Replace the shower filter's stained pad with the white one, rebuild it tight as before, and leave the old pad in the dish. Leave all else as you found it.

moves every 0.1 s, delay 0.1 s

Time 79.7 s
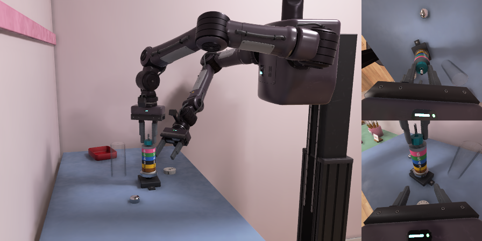C511 R484593567458558430414500552064e540505669 L472574546500600500401500512031e524482497

L502497499501446500500e500501501
L502497499500446500500e500501502
L502497499500446500500e500499504
L502498499500446500500e500500504
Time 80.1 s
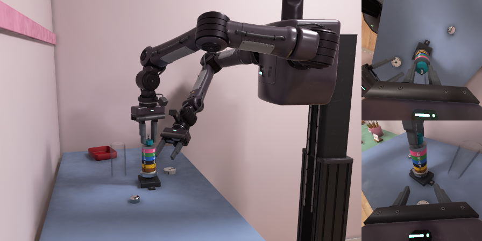C511 R484593567458557430414500552064e540505669 L472574546500600500431500427031e524481497

L502499499500446500500e499505504
L502499499500450500500
L502499499501469500500
hold
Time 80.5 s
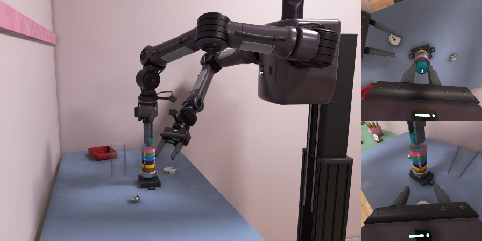C511 R484593567458557430414500552064e540505669 L472573546500600500495500400031e524483496

L502499499500499500500
hold
R501499499 L502499499500500500500
R499500495 L502495499500499500500
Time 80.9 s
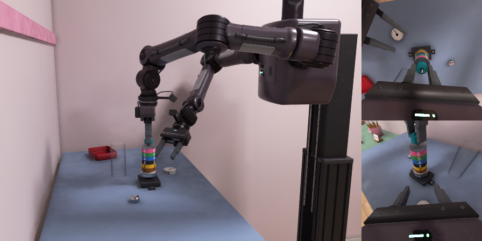C511 R484593567458558430414500552064e540505669 L472573546500600500504500400031e524484496

R496501489 L502489499500498500500
R491502481 L502481499e502486504
R487502475 L502475499e503480506
R485502471 L502475497500501500500e504481503
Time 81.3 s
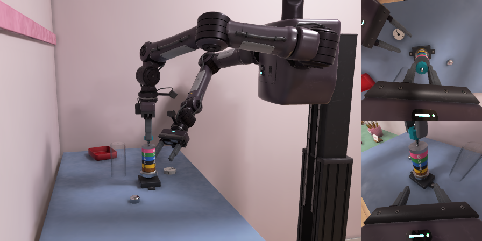C511 R481594561458557430414500552064e534508663 L472567546500600500506500400031e525478496

R484503469 L503479494500502500500e504483499
R485503471 L506488489500504500500e504485494
R487504475 L508498483500507500500e504490487
R491502482 L512509475500510500500
